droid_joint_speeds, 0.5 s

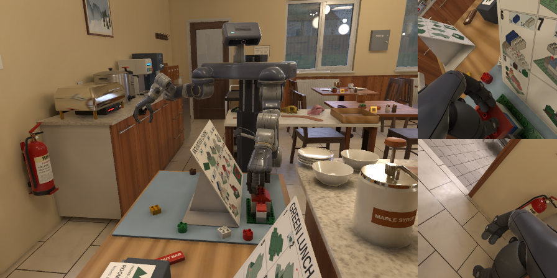R joints 93 83 -69 128 61 -100 69, 358 -396 218, 0 0 -100, 72 -69 0, 42, tips 14 18 124, 23 75 125, 6 75 125, -10 40 66, -21 39 60. L joints 29 32 -5 98 7 -93 -4, 520 375 105, 0 0 -100, -96 -29 0, 15, tips 15 -32 124, 23 -62 126, 6 -62 125, -10 -40 66, -21 -39 60. Torso joints 547. Base. Camera 1291 804 548, -74 -60 -29, -62 78 -3

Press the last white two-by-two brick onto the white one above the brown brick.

[0.01, -0.01, 0.00, 0.00, 0.00, 0.01, -0.01, 0.56, 0.000, 0.000, 0.000, 0.000, 0.000, 0.000, 0.000, 0.000, 0.000, 0.000, 0.000, 0.000, 0.000, 0.000, 0.000, -0.01, 0.06, 0.00, 0.02, 0.00, -0.09, 0.01, 0.81, 0.001, 0.000, 0.000, 0.000, 0.000, 0.000, 0.000, 0.000, 0.000, 0.000, 0.000, 0.000, 0.000, 0.000, 0.000, 0.001, 0.000, 0.000, 0.000]
